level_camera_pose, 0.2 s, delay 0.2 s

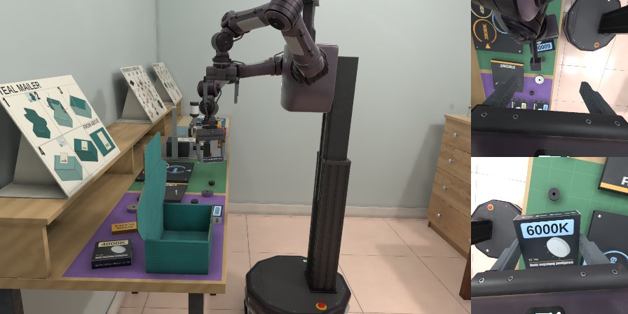R -86 419 1433, 7 97 -25, -96 0 -27, 88. L -50 172 1379, 0 100 1, 100 0 2, 102. Base. Camera 504, 1 28 96, 100 -3 0
R478605608507597475404500473088 L488543595500600501600500502102 B500500500

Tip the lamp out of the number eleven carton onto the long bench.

R477610612516582445404500473083 L487543595500600501600500502102
